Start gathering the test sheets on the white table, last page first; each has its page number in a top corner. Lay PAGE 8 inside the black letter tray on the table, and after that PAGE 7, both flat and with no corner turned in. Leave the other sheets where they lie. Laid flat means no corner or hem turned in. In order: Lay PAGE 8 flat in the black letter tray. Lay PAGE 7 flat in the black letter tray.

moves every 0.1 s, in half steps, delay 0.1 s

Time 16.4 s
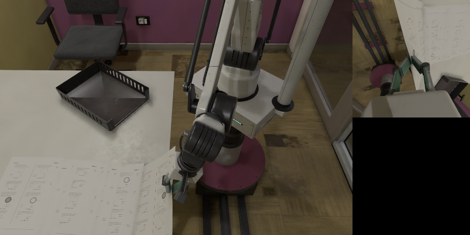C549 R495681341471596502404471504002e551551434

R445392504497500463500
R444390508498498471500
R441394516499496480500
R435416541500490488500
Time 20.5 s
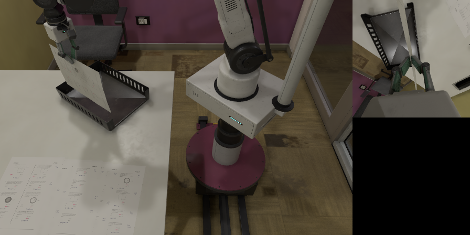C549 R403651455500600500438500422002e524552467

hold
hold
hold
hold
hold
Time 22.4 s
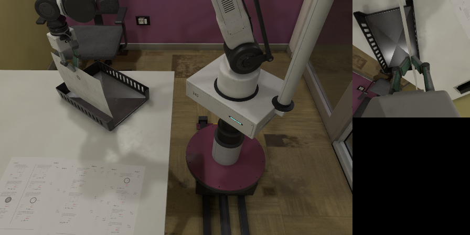C549 R403662455500600500438500421002e520554466

R546558559
R553550568
R554550571498500502500
R554554571495500503500
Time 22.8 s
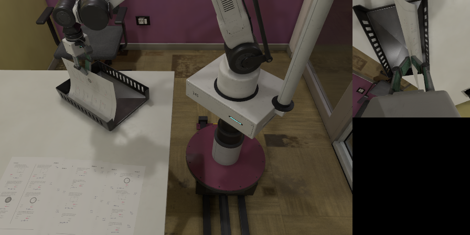C549 R410673465500600500438500421002e521553469

R551560566491500507500
R548564562489500508500
R543566553486500510500
R537566548486500510500
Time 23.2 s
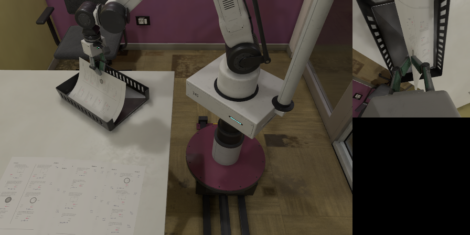C549 R419684477495600494439492421002e524552473

R531564539488500510500
R524560532489500508500
R519556523489500508500
R515550520489500508500
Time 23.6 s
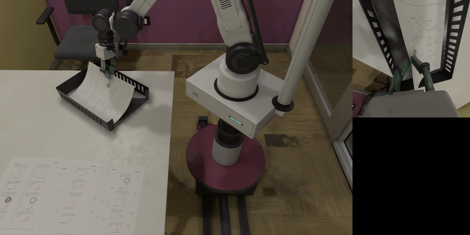C549 R425695484489598486439482422002e521553477

R512542516491500507500
R508534511491500505500
R505522507495500503500
hold
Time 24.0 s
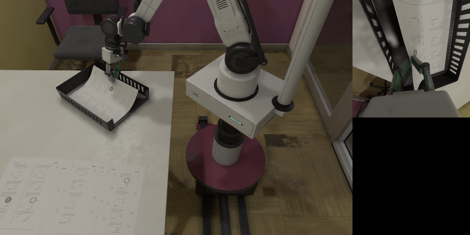C549 R427703486485597480440475424002e517556481

hold
hold
R500500500500500500519
R500496502500500500523
R503478507
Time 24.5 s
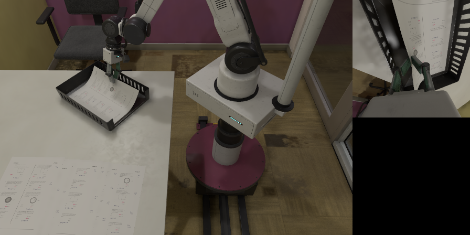C549 R427703487484597480440474424004e516556481

R509454509500500500516
R513434508502502498500
R516426498507506495497
R520432471514512488500
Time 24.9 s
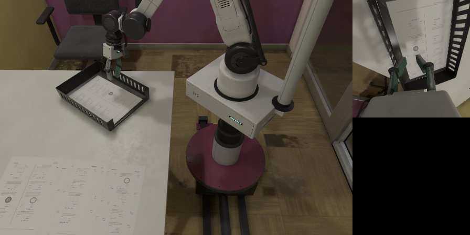C549 R428697488484597480440475424028e522553481

R523446439519518483497
R524466408519524483500
R522484390514526486500
R524496378507528491500
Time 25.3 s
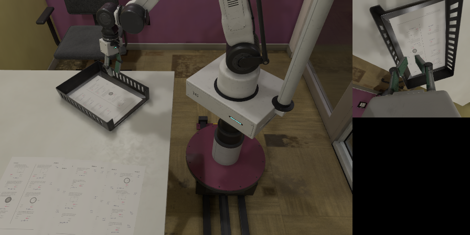C549 R432686479492599491431488429023e532549474

R523504374503528494496
R523506374501526496500
R523506374500526498497
R523506374500526498500
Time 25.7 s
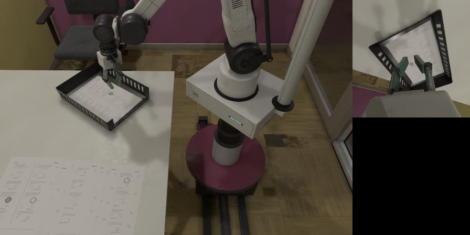C549 R436686457495600496419494441019e534549468

R523506374498526498500
R523506374499526496500
R523506374499526496496
R521506372501526496500
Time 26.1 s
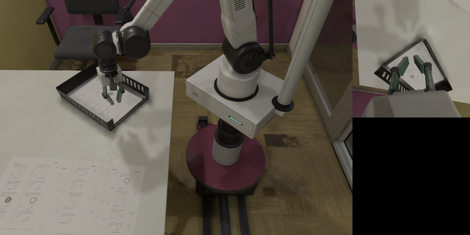C549 R440687434496600498411495455016e534549462

R521506372501526496500
R523506374499526496500
R523506374498526498497
R523508374498526498500
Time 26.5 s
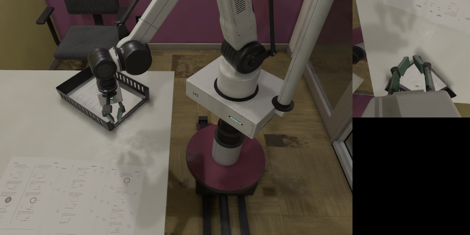C549 R444688412498600499405497470012e531551454

R521508372501526496500
R521512374501526496500
R520518376501524496500
R522532380498522498500
